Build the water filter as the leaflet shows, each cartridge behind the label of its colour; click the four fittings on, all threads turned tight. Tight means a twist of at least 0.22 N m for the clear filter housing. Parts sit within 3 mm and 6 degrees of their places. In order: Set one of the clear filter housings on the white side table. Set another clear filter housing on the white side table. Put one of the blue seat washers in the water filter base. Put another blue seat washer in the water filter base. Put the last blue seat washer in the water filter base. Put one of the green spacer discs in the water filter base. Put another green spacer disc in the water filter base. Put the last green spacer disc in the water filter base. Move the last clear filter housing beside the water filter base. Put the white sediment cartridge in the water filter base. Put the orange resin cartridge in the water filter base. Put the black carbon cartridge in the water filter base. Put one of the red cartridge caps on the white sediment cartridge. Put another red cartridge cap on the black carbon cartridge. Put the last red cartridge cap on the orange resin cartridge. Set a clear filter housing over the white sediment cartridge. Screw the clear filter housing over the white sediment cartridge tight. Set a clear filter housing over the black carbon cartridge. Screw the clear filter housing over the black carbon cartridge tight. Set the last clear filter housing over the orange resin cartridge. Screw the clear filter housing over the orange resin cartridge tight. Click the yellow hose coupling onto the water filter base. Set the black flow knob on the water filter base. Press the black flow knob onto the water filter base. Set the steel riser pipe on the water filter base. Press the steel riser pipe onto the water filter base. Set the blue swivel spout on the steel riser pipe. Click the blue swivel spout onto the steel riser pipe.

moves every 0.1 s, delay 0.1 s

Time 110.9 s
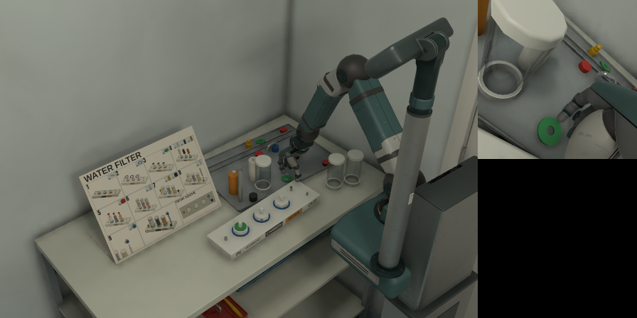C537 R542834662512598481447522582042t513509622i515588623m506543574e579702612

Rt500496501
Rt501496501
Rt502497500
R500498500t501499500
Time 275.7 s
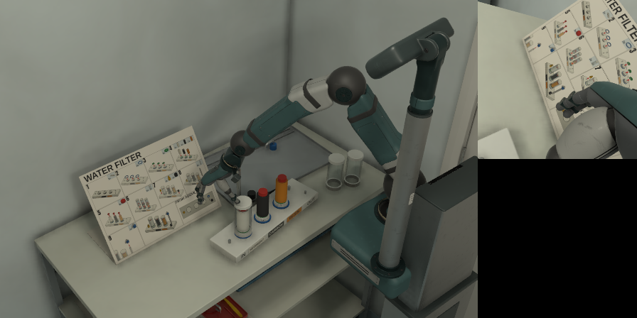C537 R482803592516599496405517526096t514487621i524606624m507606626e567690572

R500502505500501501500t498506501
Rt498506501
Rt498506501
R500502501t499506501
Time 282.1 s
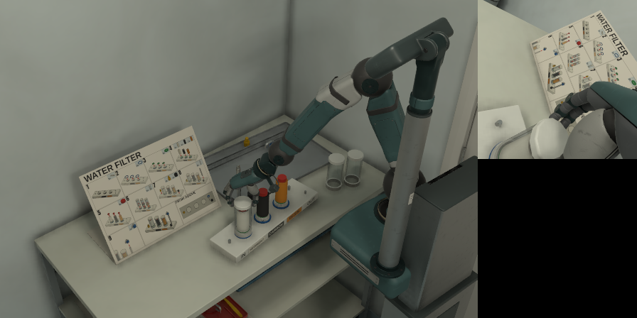C537 R501803589501600507402500519050t513514624i524579626m507580626e582681569

R501500503491513502500t506520497
R502500503492513503500
R502500503492512503500t509520497
R502500503495508502500
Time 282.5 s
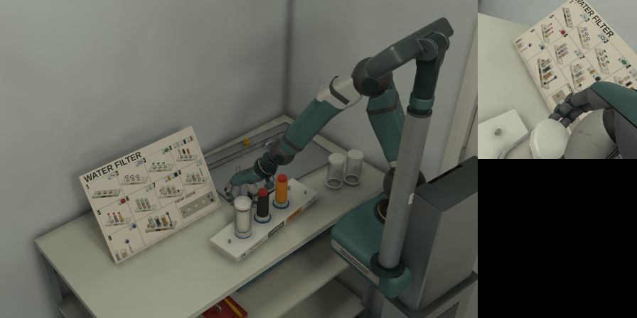C537 R501803589497600495407499536050t510514624i525579626m507580625e582681569

Rt512520497m498488497
hold
Rt513520497i497490498
Rt510515498i498492499m499491498
Rt504505500i499497500m500497500
Rt500499500i500501500m500501500
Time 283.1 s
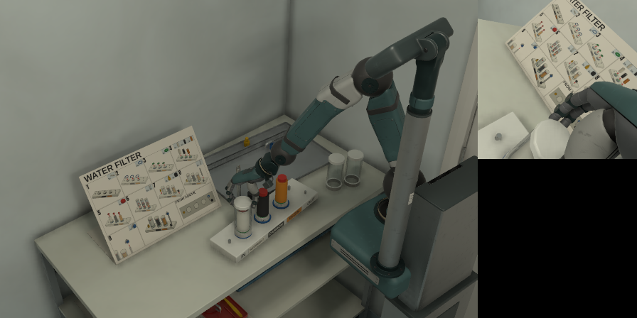C537 R501803589495599491409500542051t509514624i525579626m507581625e582681569

Rt500497500i500503500m500503500
Rt500495500i500505500m500505500
Rt503488500i499512499m500511500
Rt504491500m500507500
Rt504494500i499506500
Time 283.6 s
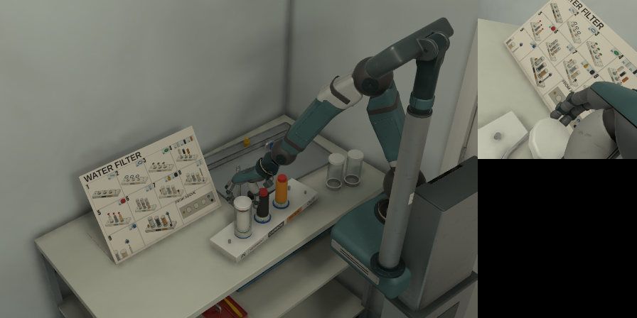C537 R501803590495599491410500543068t511506624i525588626m507589625e582681569

Rt503499500
Ri500499500m500499500
hold
Ri500499500
hold
R500498500t501500500
R503490503500501500500
R508482508500502500500
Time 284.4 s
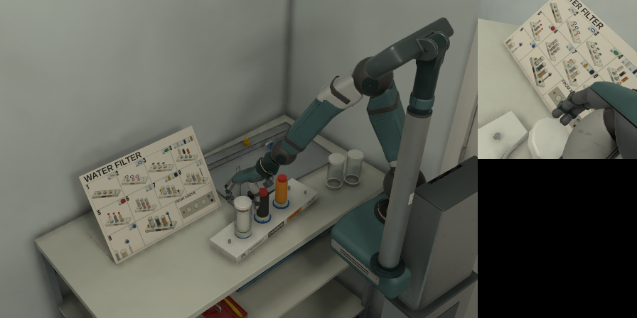C537 R501803590495599491410500543072t514503624i524590626m507590625e583681569

R519480518500505499500
R530485528501508499500
R535492535501510499500
R538498537502511499500
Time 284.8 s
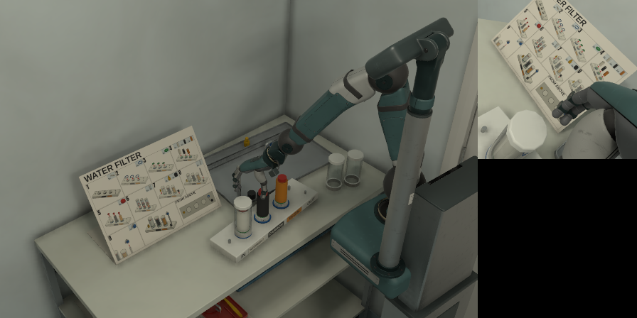C537 R508796597495600491413500549072t515503624i524590626m507590625e592678568

R539502539502511499500
R540503539502512498500
R541503539501513498500
R541503539501513498500
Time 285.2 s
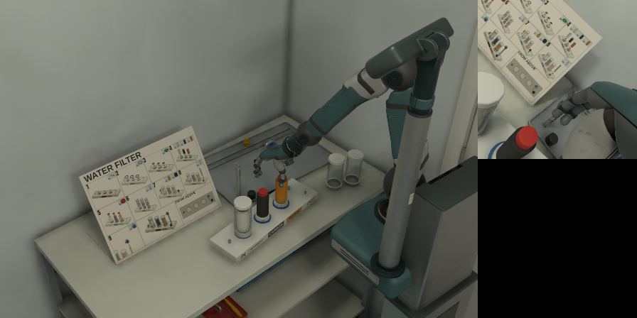C537 R524796611495600494422500563072t515503624i524590626m507590625e600677568

R542502538502513499500
R543502538502513499500
R544503537502513498500
R544503537501513498500
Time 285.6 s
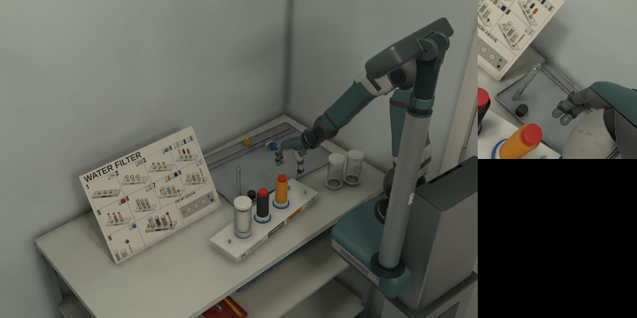C537 R541796626495600496436500577072t515503624i524590626m507590625e604676569

R545503536501514498500
R546502535501514498500
R547502535501514498500
R547503535501513498500
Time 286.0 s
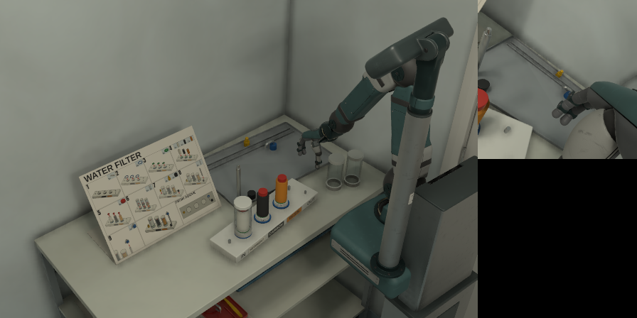C537 R558798640497600498452500588072t515503624i524590626m507590625e606676571

R546506534501513498500
R543508531501512498500
R534513524501509498500
R523515516501505499500
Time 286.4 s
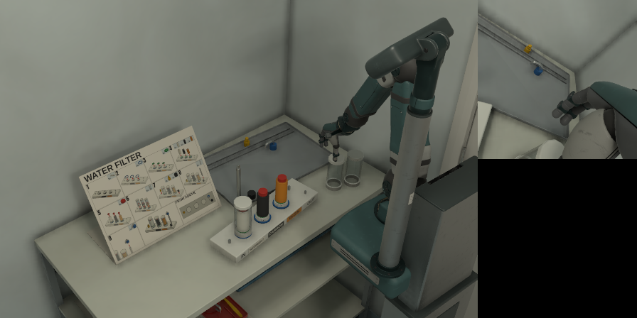C537 R576800653499600499469501595072t515503624i524590626m507590625e607677577

R513511508
hold
R503500501500500500500
hold
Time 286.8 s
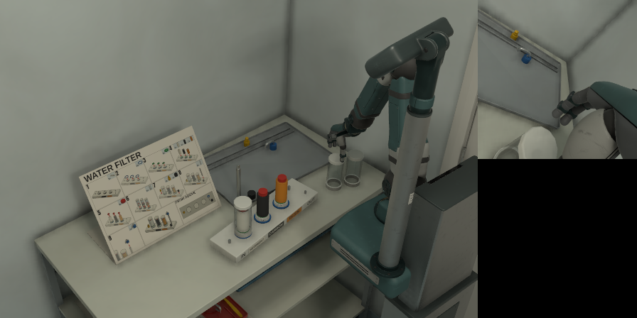C537 R582804657500600500474500597072t515503624i524590626m507590625e606679583

R501500501500500500500
hold
R500500500
R500505500
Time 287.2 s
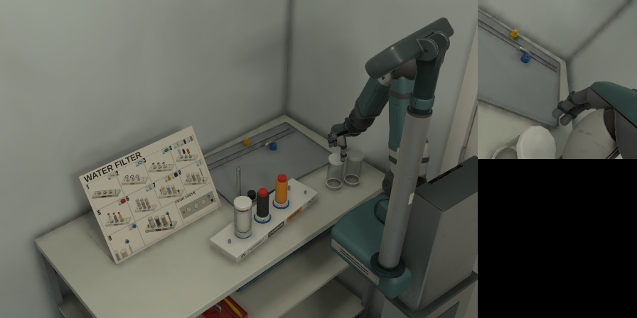C537 R582804658500600500474500597072t515503624i524590626m507590625e606679583

R500513500
R500519500
R500520500
R500515500
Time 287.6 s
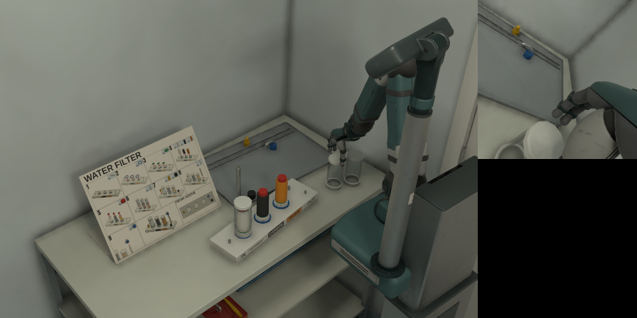C537 R582810658500600500474500597072t515503624i524590626m507590625e605680587

R500507500
hold
hold
Rt500506500i500496500m500495500
hold
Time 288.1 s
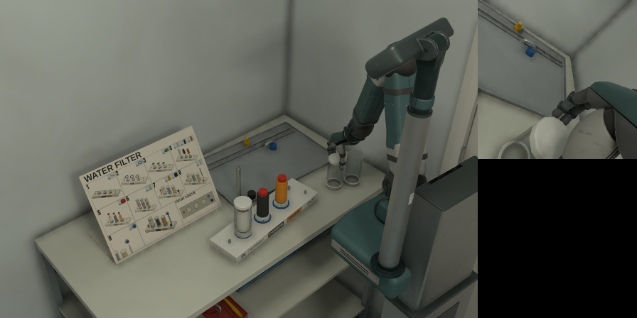C537 R582813658500600500474500597072t515503624i524590626m507590625e604682592

Rt500506500i500496500m500495500
Rt500505500i500496500m500495500
Rt500505500i500496500m500495500
Rt500505500i500495500m500495500
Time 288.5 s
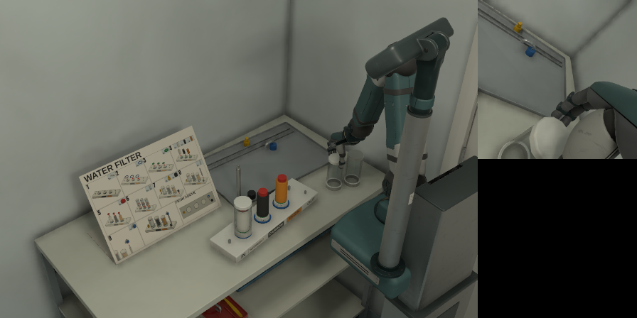C537 R582813658500600500474500597060t515509624i524586626m507584625e604682591

Rt500504500i500495500m500495500
Rt500499500i500495500m499500500
Rt500501500i500499500m500499500
Rt500509500i500497500m500496499
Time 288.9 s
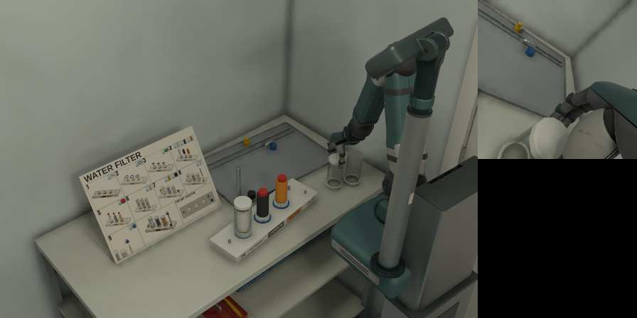C537 R582813658500600500474500597054t515511624i524580626m506581626e604682591

Rt501518498i499494499m500492498
Rt501521497i499491499m500490498
hold
Rt501520497i499489499m499488498
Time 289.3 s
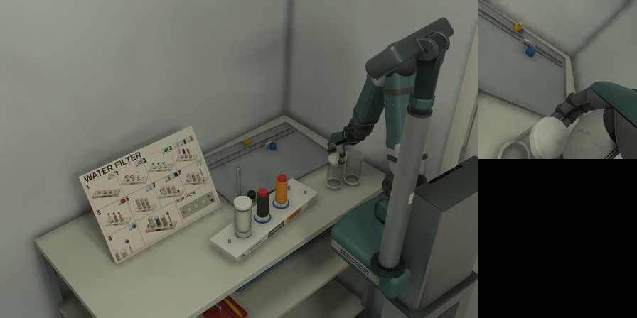C537 R582813658500600500474500597051t515514624i524581625m507580625e604682591

hold
hold
R499488499
R498475498500499500500
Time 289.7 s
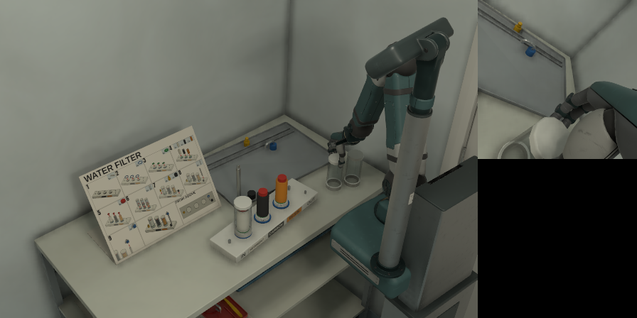C537 R582812658500600499474501597051t515514624i524580625m506580625e604682591

R492463493501497500500
R485457488500495500500
R476458481500492500500
R469462476500489500500
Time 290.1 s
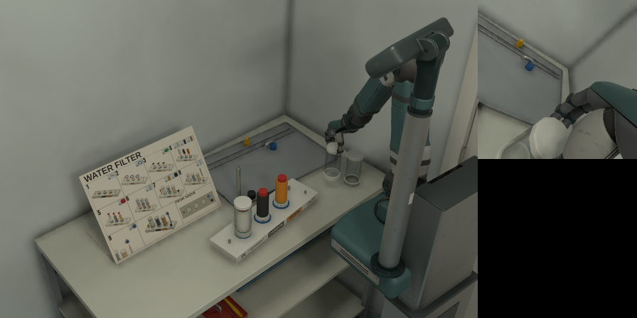C537 R578796654500600500469500595051t515514624i524580625m506580626e607677576

R464468473499487500500
R461472471499487500500
R459474470499486501500
R459474469500486501500
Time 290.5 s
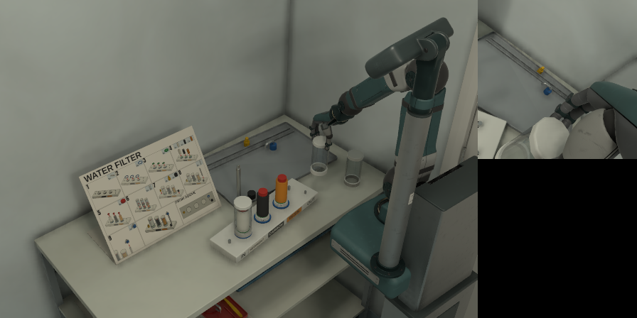C537 R563783643501600500452500588051t515514624i524580625m506580626e612675560

R459474469500485501500
R458474469499485500500
R458474469499486500500
R458474468499486501500
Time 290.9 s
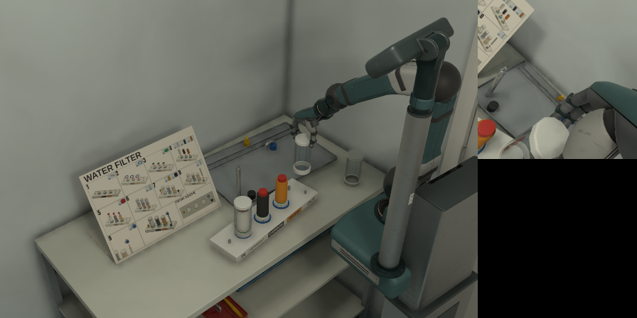C537 R547772631501600500434501575051t515514624i524580625m506580626e618676553

R459474468500486501500
R459474468500486501500
R457477467499486500500
R457484467499487500500
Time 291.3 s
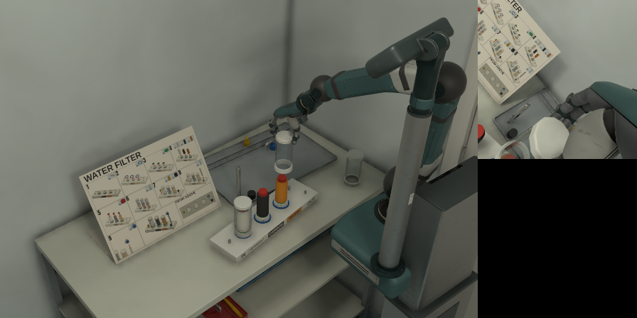C537 R531761618500600501420500561051t515514624i524580625m506580626e621676553

R463505471499489500500
R471525476500491501500
R482534485500495501500
R492531493
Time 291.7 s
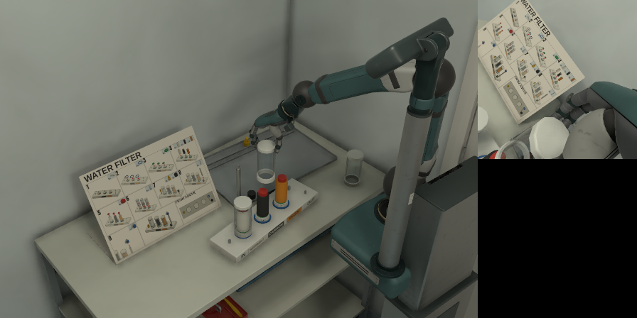C537 R518765608501600500412501548051t515514624i524580625m506580626e616675558

R498519497t500521497m501490498
hold
hold
hold
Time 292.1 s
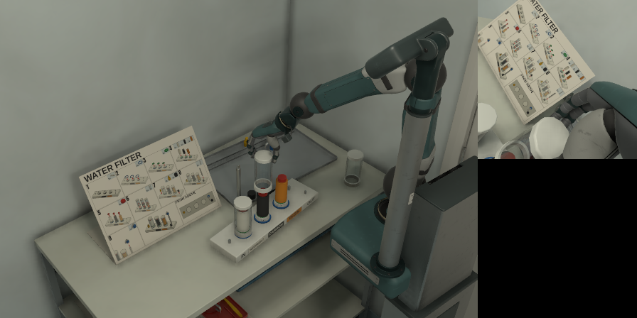C537 R517772607500600500412500548051t515514624i524580625m507580626e611675560

R499506500500499499500
R499512500
R499519500
R500524499500499500500
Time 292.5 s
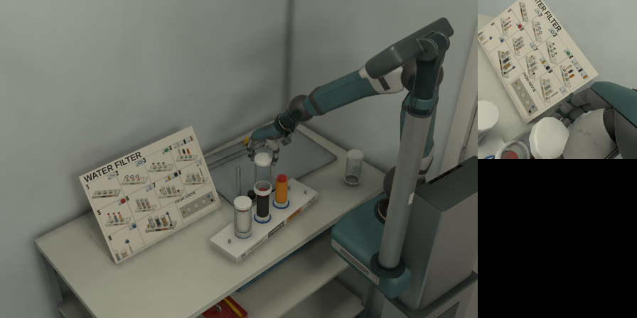C537 R517775607501600500412501547051t515514624i524580625m507580626e610675561

R500527500
R500529500500500500500
R500529500
R501529500
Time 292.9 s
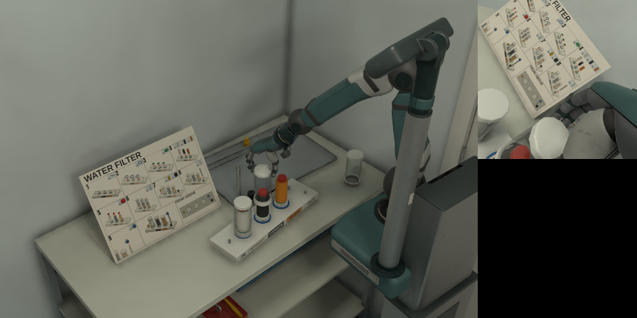C537 R516787607501600500411501546051t515514624i524580625m507580626e603676565

R501528500
R500525500
R500515500
Rt502521497
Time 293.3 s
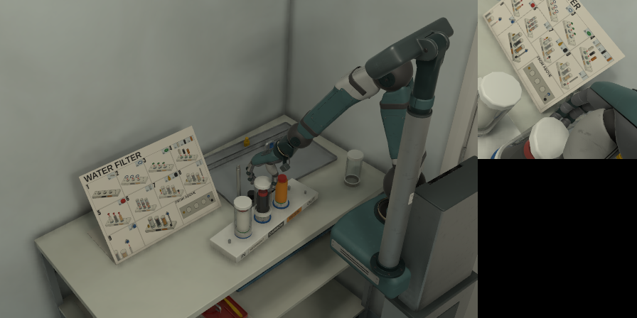C537 R517798607501600500411501546051t515514625i524580625m507580626e594678570

hold
hold
R500503501
R500505501
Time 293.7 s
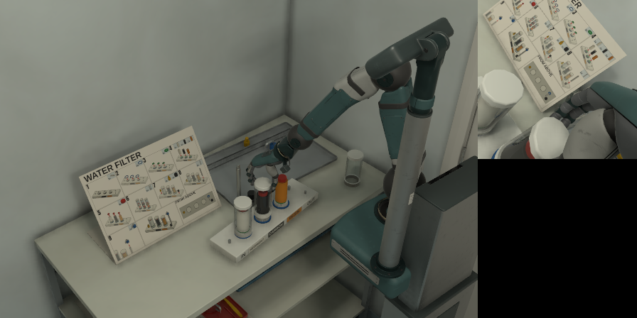C537 R517799607501600500411501546051t515514625i524580625m507580626e593678570

R500506500
R501506500
hold
R500501500
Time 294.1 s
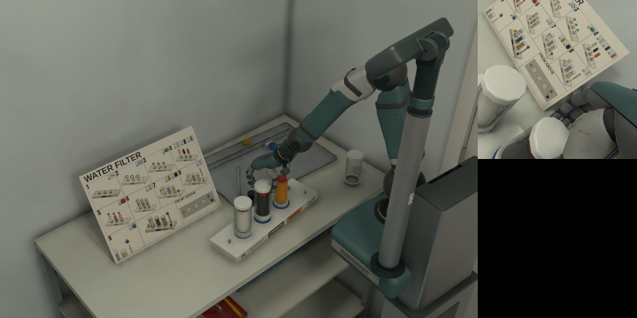C537 R517801607501600500411501546051t515514625i524580626m507580626e591679571

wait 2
Rt501511499i499495500m499495499
Rt499500500i500499500m500499500
Rt500498500i500502500m500502500
Rt500496500i500504500m501504500
Rt500490500i500511500m500510500
Rm500510500
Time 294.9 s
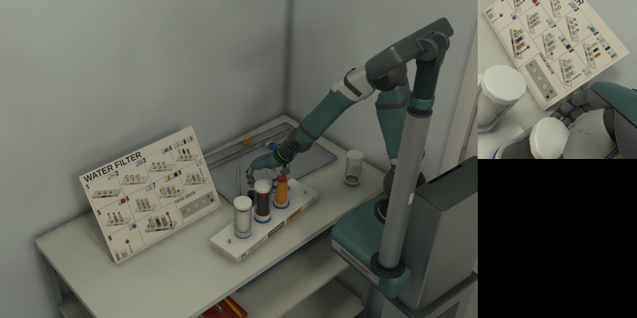C537 R517801607501600500411501546056t515511625i524582626m507582626e591679571

Rt500494500i500506500m500506500
Ri500501500
hold
hold
R500492500t501487499i500512499m499513499
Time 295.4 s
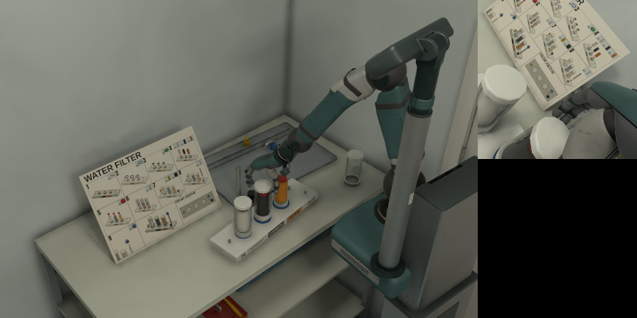C537 R517802607501600500411501546073t515503625i524591626m507591626e591679572

R500486500t501485498m499516499
R496487502499500498500
R491493505498500496500i500506499m500506500
R487499507497500494500
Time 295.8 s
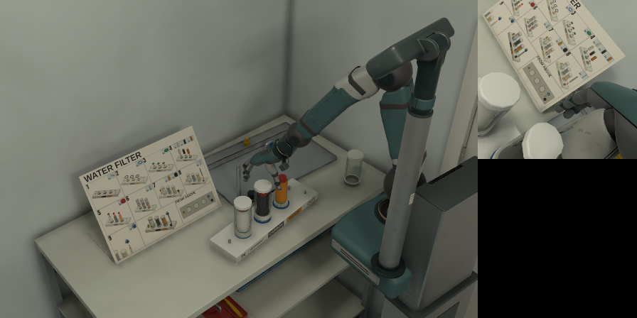C537 R516797608503600499411503546096t515489623i524603625m506606625e594678570

R487502508496501494500
R488504508496501494500
R489506507497501495500
R492508504498500497500
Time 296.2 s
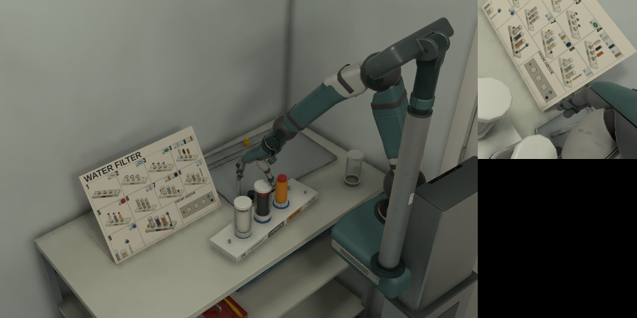C537 R511798611512599494413513547096t515488623i524606624m506607625e588680573

R496509501
R495506494500498500500
R491503489500497500500
R487503488500496500500t502502501
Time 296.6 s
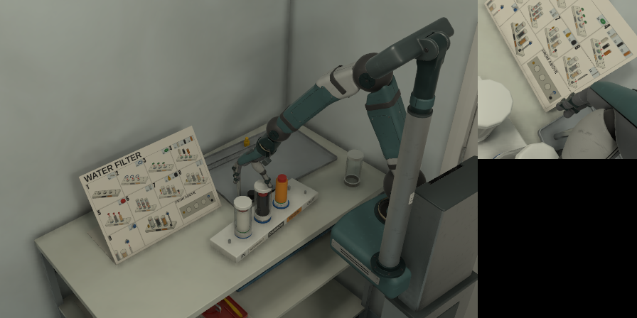C537 R508800610514599493412516545096t513486622i524606624m506607625e583682575

R484502492500497501500
R482502499500498501500t504505502
R483502505
R486502511500501501500t503508503
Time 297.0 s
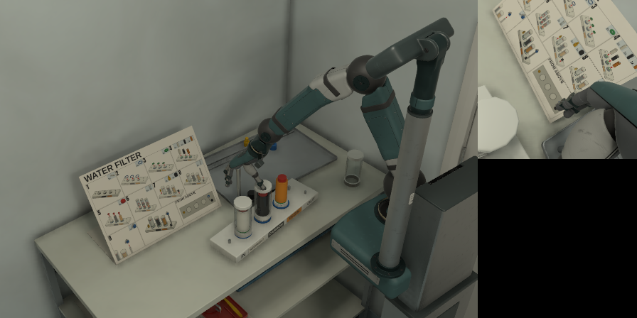C537 R501801608515599493411517542096t515483621i524606624m506607625e579683575

R490501516500503501500t502509503
R496501519501504501500t500510503
R502501520501504501500t499510503
R508502519501504501500t497509502
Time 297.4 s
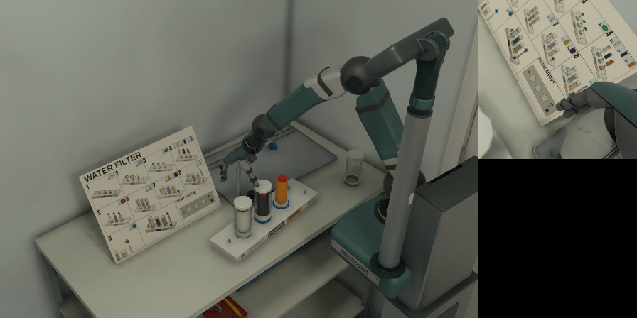C537 R498801614515599492412517545096t519486622i524606624m506607625e576686578

R513503517501504501500t496508502
R517503512501504501500t494507501
R519503507501503501500t493506501
R519504500t492505500
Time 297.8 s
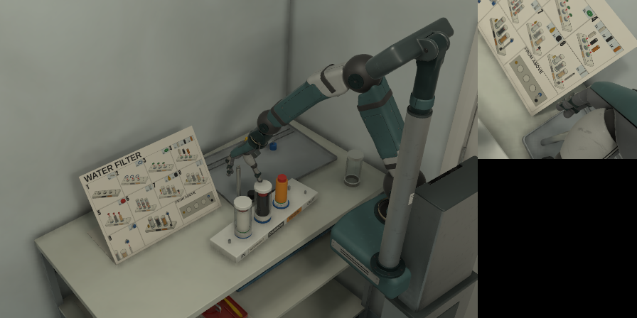C537 R503800620514599491416517551096t520491624i524606624m506607625e578685580

R519504495
R516504489t493503500
R511505484501498501500t493501499
R506505480501496501500
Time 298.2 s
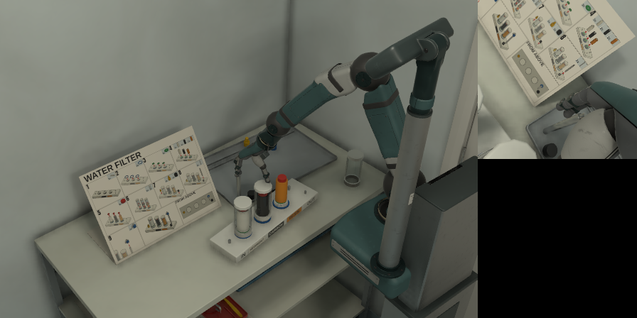C537 R509800618514599491416516551096t515494624i524606624m506607625e583683578

R501505478501495501500
R494505479501494501500t499499500
R489504482501494501500t502499500
R484504487501496501500t506500501
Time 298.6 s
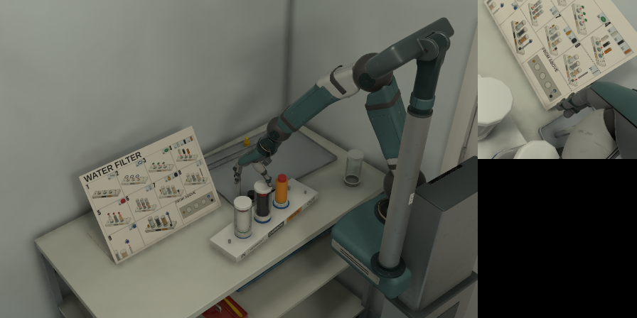C537 R508801610515599493412516545096t506492622i524606624m506607625e583682575

R482503492500497501500t508502501
R481502499t509503502
R482502505t509504502
R485503511501501502500t508504501
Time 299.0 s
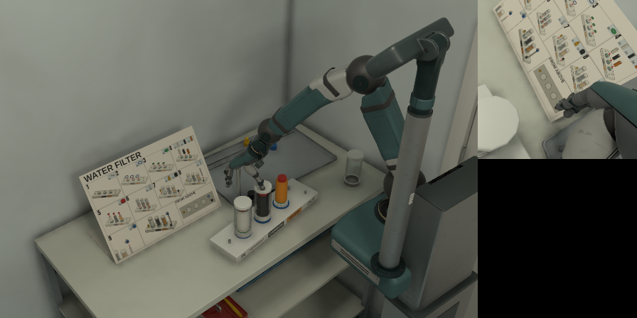C537 R502801608516599493411517542096t512488622i524606624m506607625e579684576

R490502515501503502500t507505501
R496502519500504501500
R501503521500504501500
R507503520501505501500t501505502
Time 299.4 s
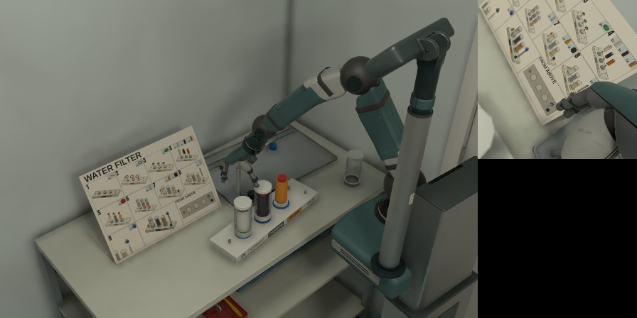C537 R498801614515599492412517545096t520488622i524606624m506607625e576686578

R512502517501505502500t498505502
R517503512501504501500t495505502
R520504507501503501500t492504500
R521504500t491503500
